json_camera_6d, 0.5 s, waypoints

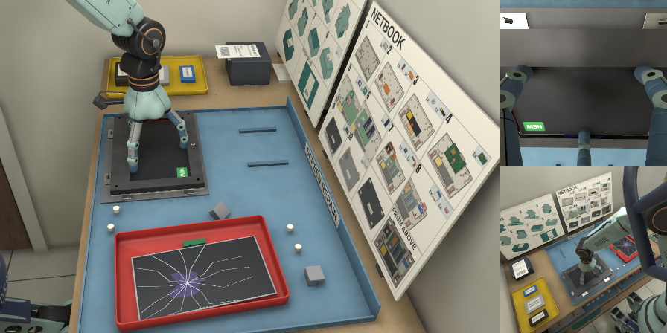R -213 -46 1020, -4 77 64, 33 -59 73, 132, tips 0 -77 147, 67 38 147, -58 35 149. Base. Camera 662, 6 -77 -64
{"arm": {"position": [-0.213, -0.046, 1.020], "rotation": [-0.942, -0.241, 0.233, 0.333, -0.592, 0.734], "gripper": 0.132, "thumb": [0.000, -0.077, 0.147], "index": [0.067, 0.038, 0.147], "middle": [-0.058, 0.035, 0.149]}, "base": [0.000, 0.000, 0.000]}

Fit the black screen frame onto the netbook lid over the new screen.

{"arm": {"position": [-0.213, -0.046, 1.021], "rotation": [-0.942, -0.242, 0.233, 0.333, -0.591, 0.734], "gripper": 0.119, "thumb": [0.000, -0.065, 0.147], "index": [0.059, 0.033, 0.147], "middle": [-0.059, 0.034, 0.146]}, "base": [0.000, 0.000, 0.000]}
